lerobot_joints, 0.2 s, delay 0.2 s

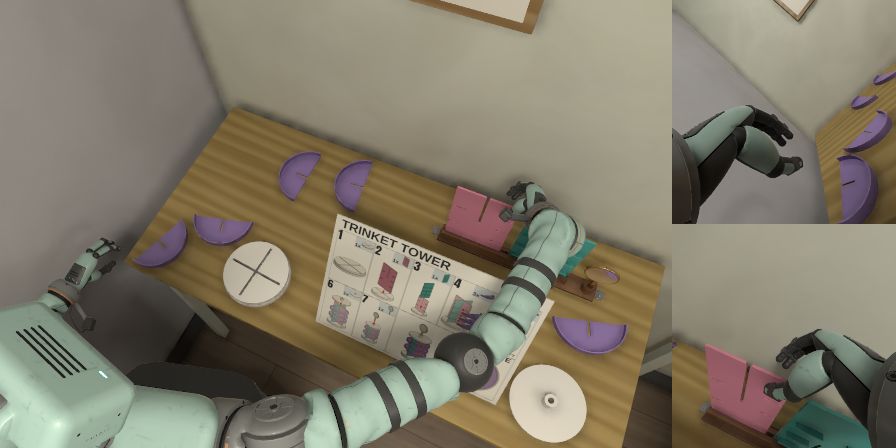R joints 46 69 -26 39 121 -61 8, 576 -599 240, 24 41 -88, 93 -37 8, 32, tips 13 17 105, 20 62 105, 5 62 105. L joints -21 30 -1 134 35 -30 10, 383 259 171, 64 -18 -75, -72 19 -67, 26, tips 13 -20 104, 20 -59 105, 5 -59 105. Torso joints 318. Base. Camera 1 -376 1222, 44 12 -89, 14 -99 -6
{"right_j1.pos": 45.7, "right_j2.pos": 69.5, "right_j3.pos": -25.8, "right_j4.pos": 39.2, "right_j5.pos": 120.8, "right_j6.pos": -60.8, "right_j7.pos": 8.3, "right_grip.pos": 40, "right_thumb_x.pos": 12.6, "right_thumb_y.pos": 17.1, "right_thumb_z.pos": 104.7, "right_index_x.pos": 19.8, "right_index_y.pos": 61.5, "right_index_z.pos": 105.1, "right_middle_x.pos": 5.2, "right_middle_y.pos": 61.8, "right_middle_z.pos": 105.5, "left_j1.pos": -21.1, "left_j2.pos": 29.8, "left_j3.pos": -1.0, "left_j4.pos": 134.0, "left_j5.pos": 34.8, "left_j6.pos": -30.0, "left_j7.pos": 9.9, "left_grip.pos": 32, "left_thumb_x.pos": 12.7, "left_thumb_y.pos": -20.1, "left_thumb_z.pos": 104.3, "left_index_x.pos": 20.3, "left_index_y.pos": -58.8, "left_index_z.pos": 105.3, "left_middle_x.pos": 5.0, "left_middle_y.pos": -58.6, "left_middle_z.pos": 104.8, "t1.pos": 317.5, "forward.pos": 0.0, "left.pos": 0.0, "turn_left.pos": 0.0}

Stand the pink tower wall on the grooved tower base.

{"right_j1.pos": 43.7, "right_j2.pos": 67.8, "right_j3.pos": -26.1, "right_j4.pos": 41.3, "right_j5.pos": 119.0, "right_j6.pos": -57.2, "right_j7.pos": 8.4, "right_grip.pos": 25, "right_thumb_x.pos": 12.6, "right_thumb_y.pos": 23.1, "right_thumb_z.pos": 104.7, "right_index_x.pos": 19.8, "right_index_y.pos": 57.4, "right_index_z.pos": 105.1, "right_middle_x.pos": 5.2, "right_middle_y.pos": 54.4, "right_middle_z.pos": 105.5, "left_j1.pos": -21.1, "left_j2.pos": 29.8, "left_j3.pos": -1.0, "left_j4.pos": 134.0, "left_j5.pos": 34.8, "left_j6.pos": -30.0, "left_j7.pos": 9.9, "left_grip.pos": 32, "left_thumb_x.pos": 12.7, "left_thumb_y.pos": -20.2, "left_thumb_z.pos": 104.3, "left_index_x.pos": 20.3, "left_index_y.pos": -58.9, "left_index_z.pos": 105.3, "left_middle_x.pos": 5.0, "left_middle_y.pos": -58.5, "left_middle_z.pos": 104.8, "t1.pos": 317.5, "forward.pos": 0.0, "left.pos": -0.2, "turn_left.pos": 0.0}
